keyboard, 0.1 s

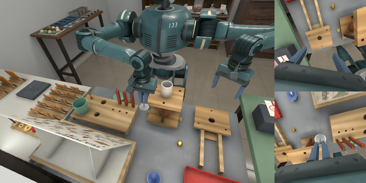R -6 472 432, 0 100 0, -94 0 33, 11. L 352 447 442, 0 100 0, -65 0 76, 87. Base. Camera 1418, -5 69 72, 100 7 0

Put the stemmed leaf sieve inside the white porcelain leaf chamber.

R> d14 r19 w9 x11
